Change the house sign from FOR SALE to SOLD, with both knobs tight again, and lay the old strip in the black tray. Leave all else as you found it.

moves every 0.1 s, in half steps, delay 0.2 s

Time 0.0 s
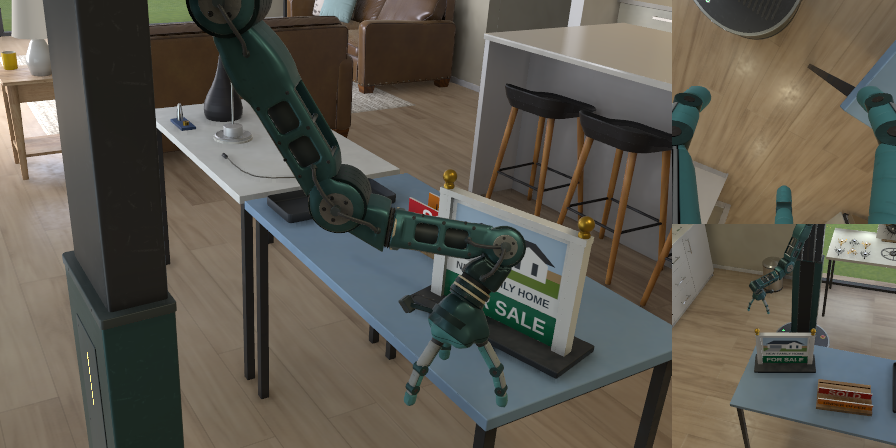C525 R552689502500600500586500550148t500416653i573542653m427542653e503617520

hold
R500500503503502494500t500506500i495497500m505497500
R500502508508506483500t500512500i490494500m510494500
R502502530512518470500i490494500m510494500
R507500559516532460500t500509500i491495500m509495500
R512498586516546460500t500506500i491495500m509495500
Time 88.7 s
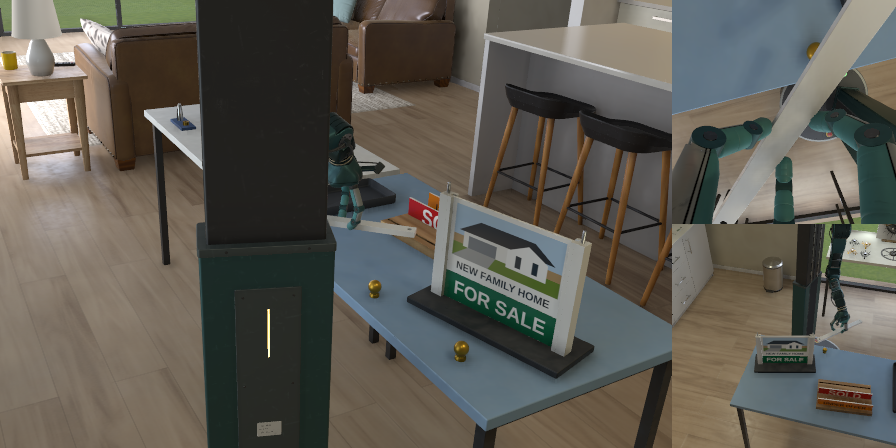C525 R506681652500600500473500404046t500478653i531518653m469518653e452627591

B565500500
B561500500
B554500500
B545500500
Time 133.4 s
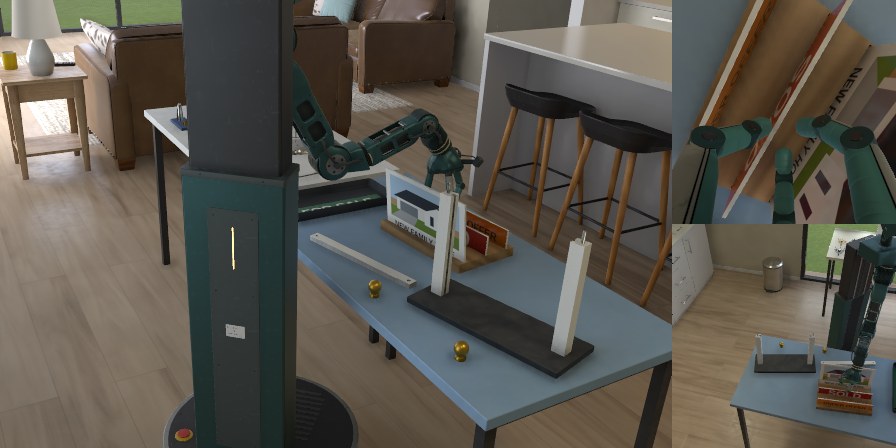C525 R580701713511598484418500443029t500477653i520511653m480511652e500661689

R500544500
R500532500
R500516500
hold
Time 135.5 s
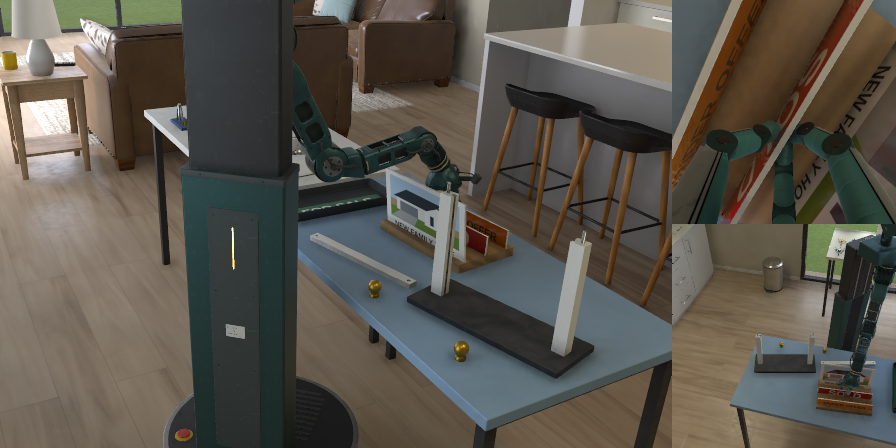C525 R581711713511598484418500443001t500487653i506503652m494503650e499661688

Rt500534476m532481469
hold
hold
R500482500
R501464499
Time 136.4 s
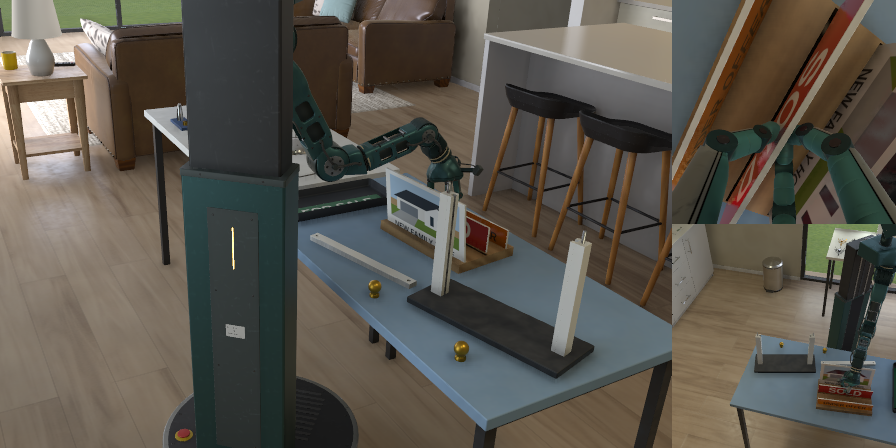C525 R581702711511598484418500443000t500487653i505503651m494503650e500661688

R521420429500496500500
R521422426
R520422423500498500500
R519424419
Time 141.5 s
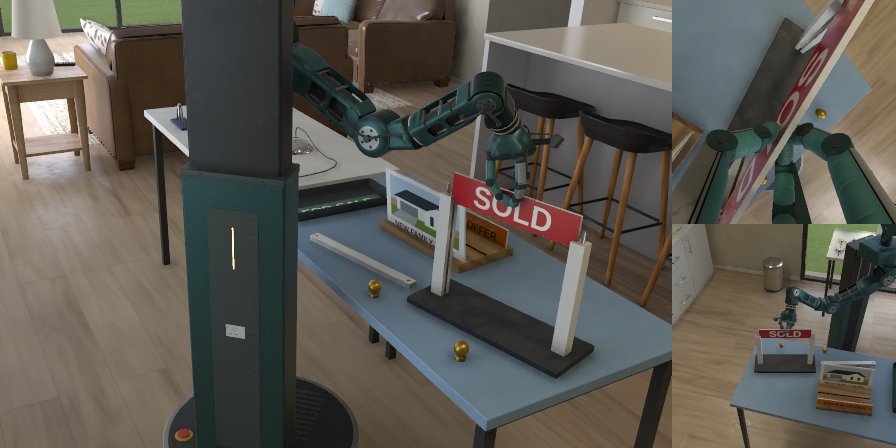C525 R594653604513598487428500431000t500487653i505503651m494503650e525626633

R500578500t499536474i470480471
R499580501t499536474i470480471
R499580499i470480471
R499578499i470480471
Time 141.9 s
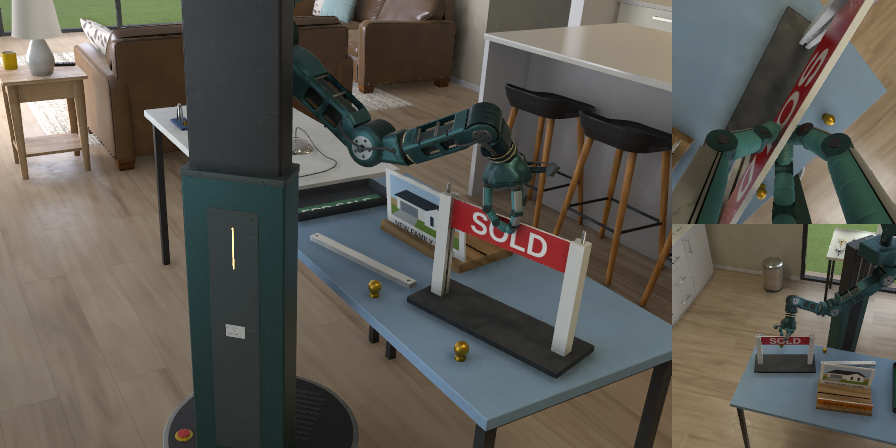C525 R594669604513598487428500431000t500487653i505503651m494503650e522633635

R500578500t499536473i470480471
R500578500t499536473i470479471
R500580500t499536473i470480471
R499580499t499536474i470480472
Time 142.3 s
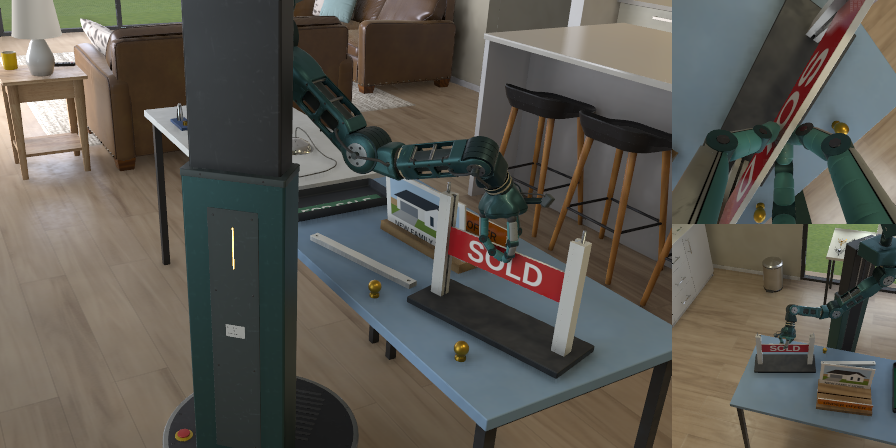C525 R594686604513598487428500431000t500487653i505503651m494503650e520636637

R500576500t499536474i471479472
R500566500i471480472
R500556500i471479472
R500540500i471479472
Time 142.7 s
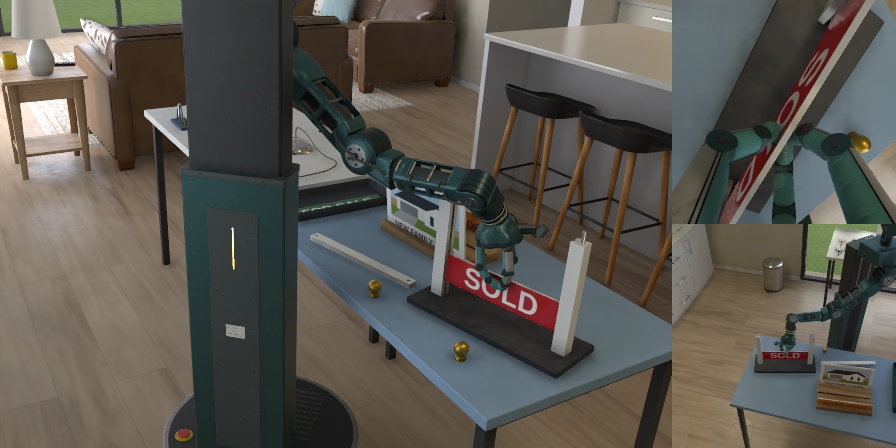C525 R594702604513598487428500431000t500487653i505503651m495503650e520636636

R499524499t499536473i471479472
R499510499t499536473i471479472
Rt499536473i471479472
Rt499536473i471479472
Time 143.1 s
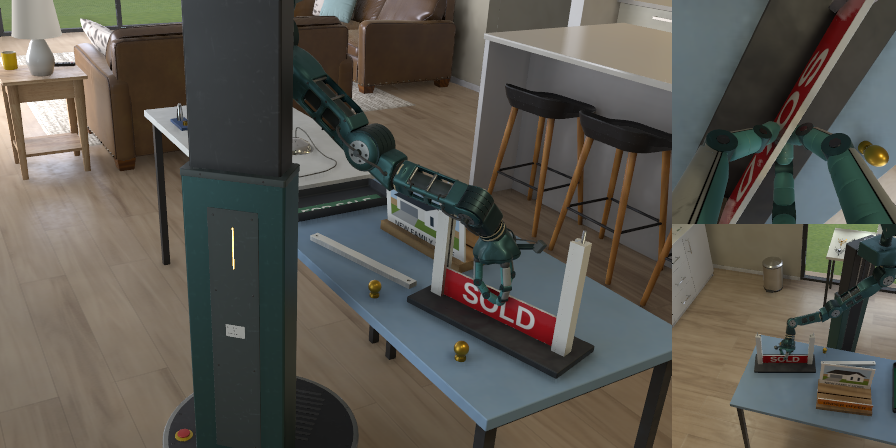C525 R594709604513598487428500431000t500487653i505503651m495503650e521634635

Rt499536473i471479472
Rt499529481i477484480m526485478
Rt500510495i492494495m510494494
Rt500499500i501500500m499500500
Rt500499500
Rt500499500i501501500m498501500
Rt500499499i501501499
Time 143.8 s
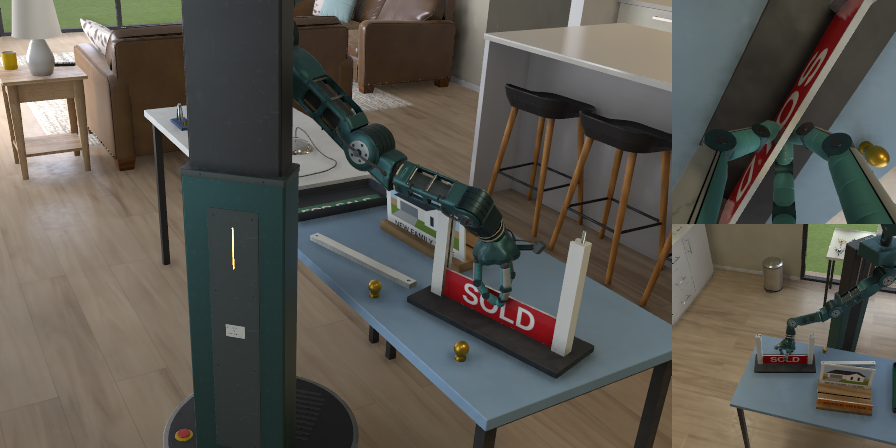C525 R594709603513598487428500431005t500484653i507504652m493504650e521634635

Rt500496499i506503500m495503500
Rt500490499i513508500m490506501
Rm489506501
Rt500496500m492505502
Rt500501500i503502501
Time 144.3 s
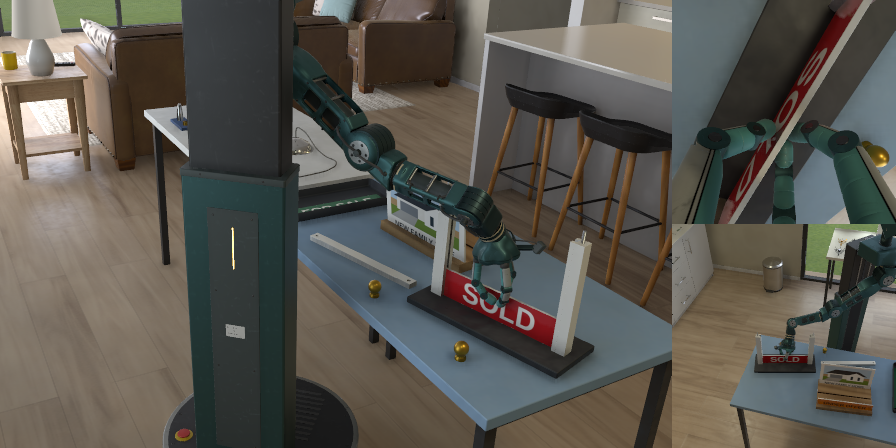C525 R594709603513598487428500431020t500477652i515508652m487508651e521634635

Rm498501501
hold
hold
R501480501
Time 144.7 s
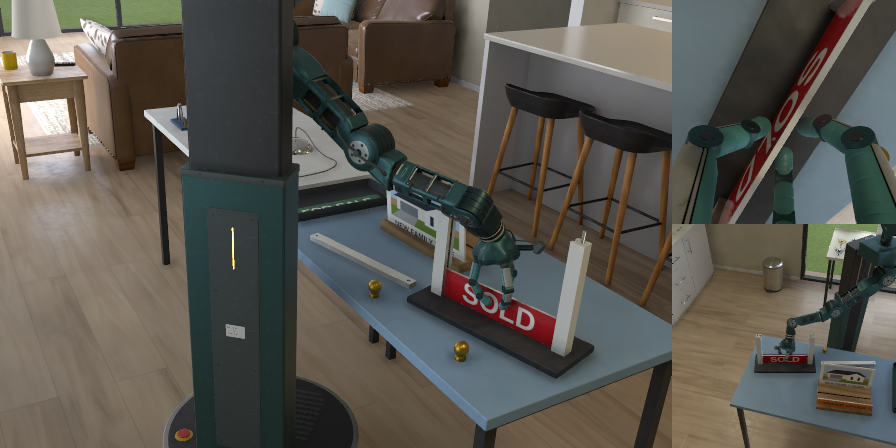C525 R594709603513598487428500431030t500476652i520512653m481511652e521634635

R501460501
R502446507501502501500
R505440518504506504500
R510434542507508504500
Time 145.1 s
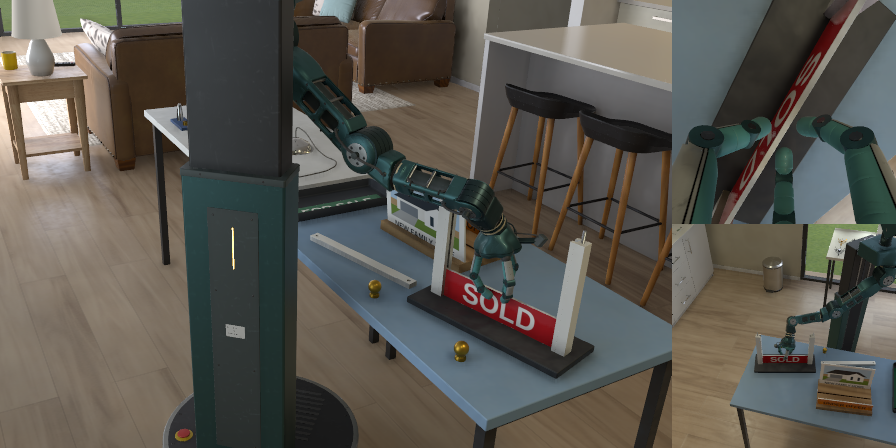C525 R594702604513598487427501431030t500477652i520512653m481511652e520637637

R513434568509508505500
R508438585509508505500
R501442595507506504500
R493448598507506501500
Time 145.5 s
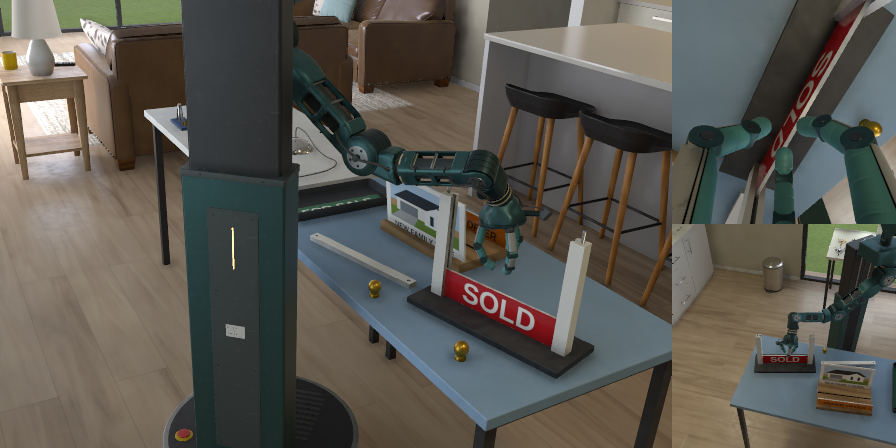C525 R596688617509599492423502436030t500477652i520512653m481511652e521640643

R486454599507504501500
R479460601507504501500
R473464601506504503500
R468470601506502503500
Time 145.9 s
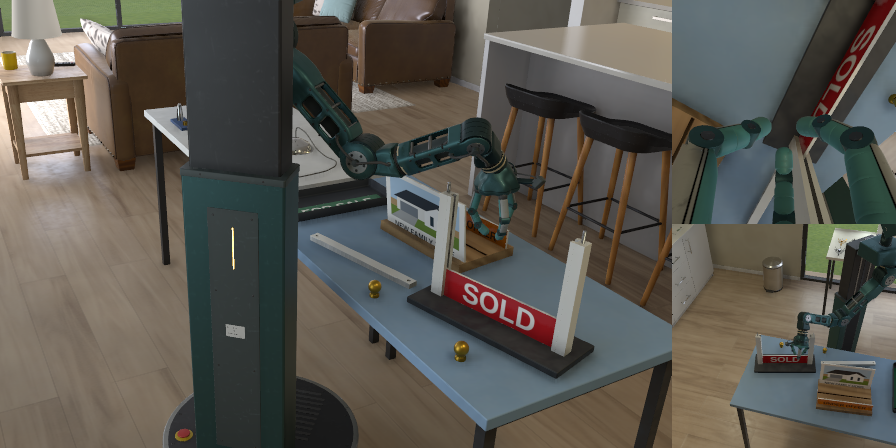C525 R594678638509600496421504439030t500477652i520512653m481511652e519646653

R462472602506502500500
R458476600506502500500
R453482599504502501500
R450486596504502501500
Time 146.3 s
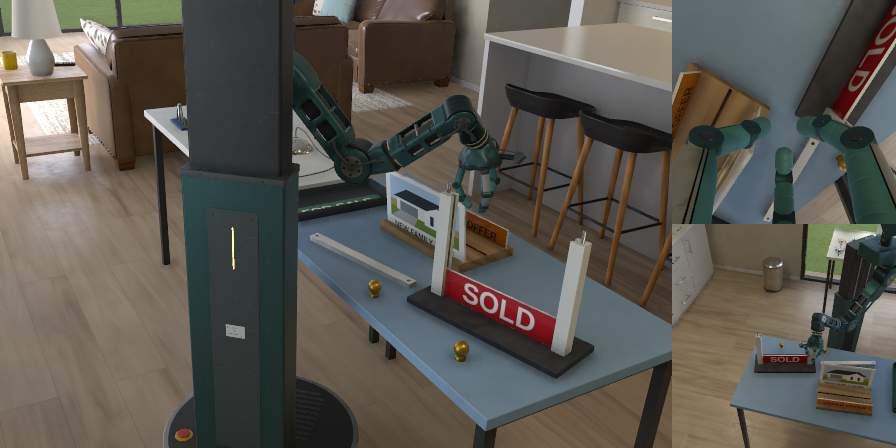C525 R586672660508600499420506440030t500477652i520512653m481511652e514652663

R446490595506502500500
R443494595
R440498592506500500500
R436502588506502500500
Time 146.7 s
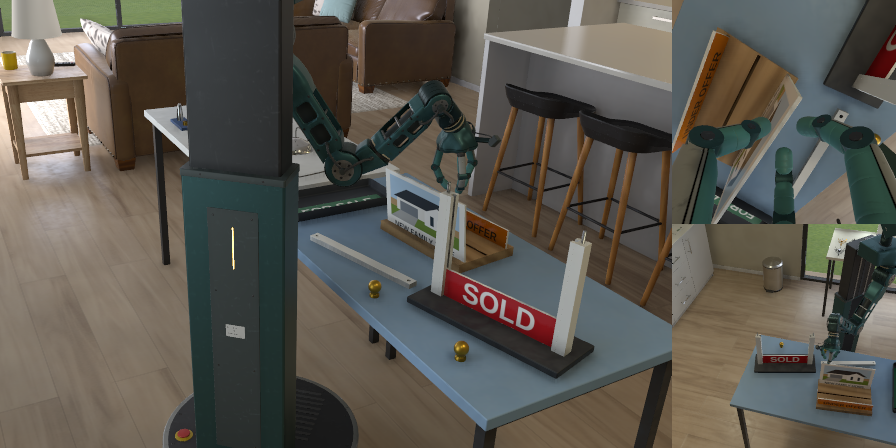C525 R575670680509600502419508442030t500477652i520512653m481511652e507658672

R439506580506502500500
R452510559506502500500
R470510538504502498500
R485506519
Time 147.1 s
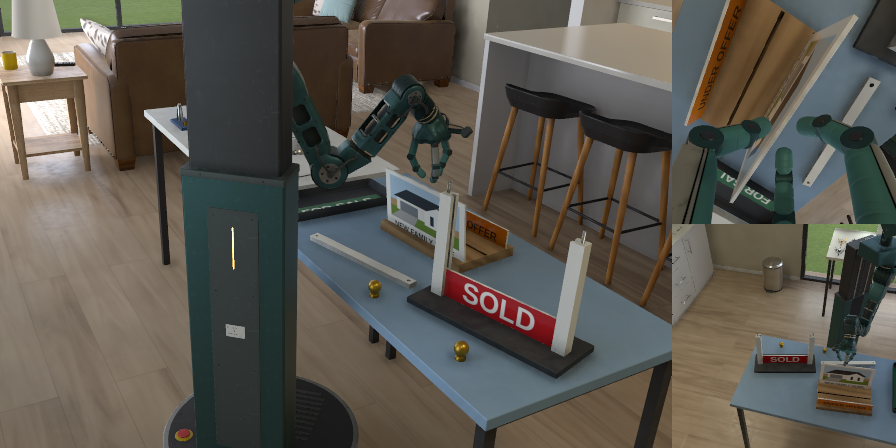C525 R563671697510599505418511443030t500477652i520512653m481511652e498663679

R495502506503500500500
hold
hold
R501518501
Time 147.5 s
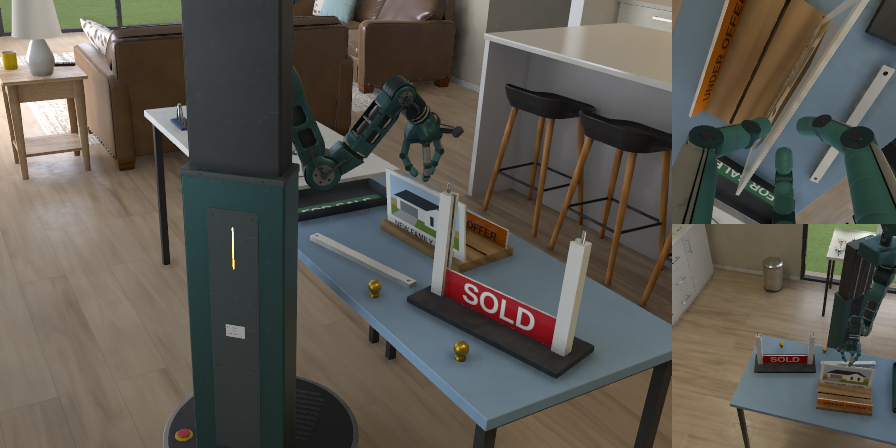C525 R561671699510599507418513444030t500477652i520512653m481511652e495664679

R501536501
R500552500500498500500
R500560500
R500554500
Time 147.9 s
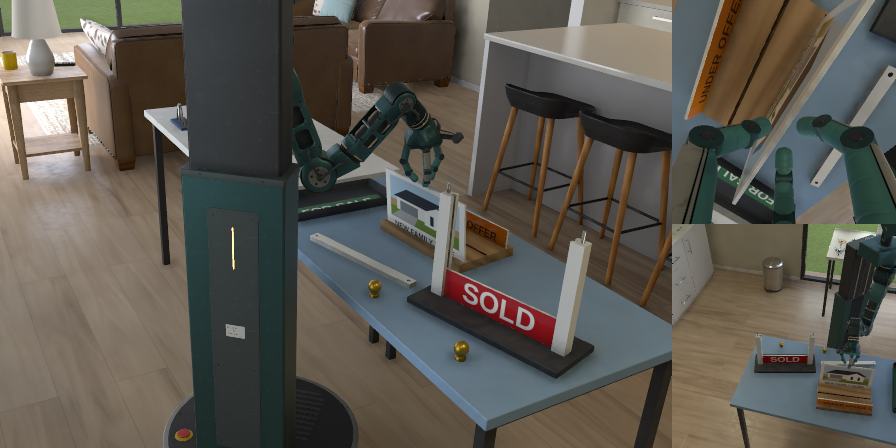C525 R561678699510599507418512443030t500477652i520512653m481511652e491665679

R500540500
R500522500
hold
hold
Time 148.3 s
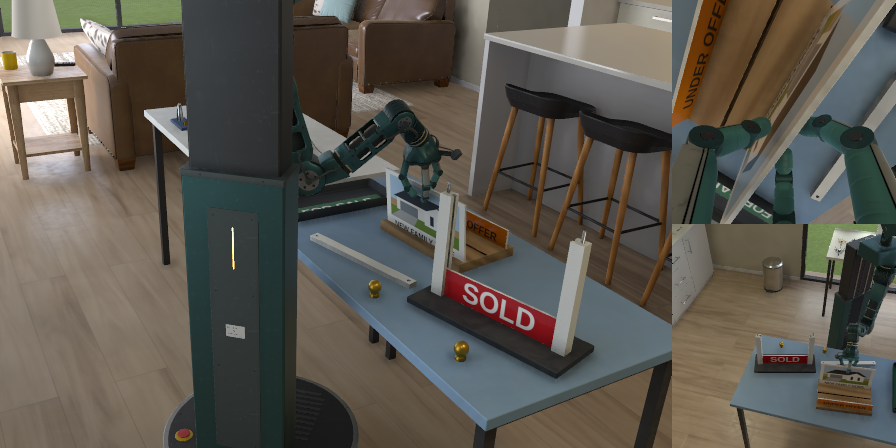C525 R561687699510599507419512443030t500477652i520512653m481511652e486667678

R499500499
Rt500503500i497498500m502499500
Rt500505500i495497500m504498500
Rt500505500
Rt500505500i495497499m504498500
